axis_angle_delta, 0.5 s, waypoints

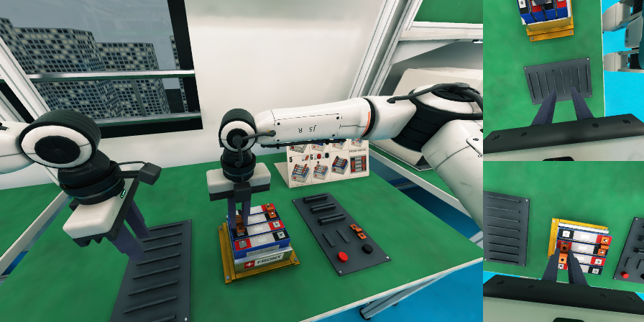R 409 -65 144, -1 0 -100, 4 -100 0, 19. L 383 163 166, 0 0 -100, -100 -2 0, 38. Base. Camera 156 -18 520, 80 -17 -58, -21 -98 0

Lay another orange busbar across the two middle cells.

right position: 0.1 0.0 -1.7; rotation: -0.63 0.16 0.76 0.7; gripper: 3.1
left position: 0.0 0.0 0.0
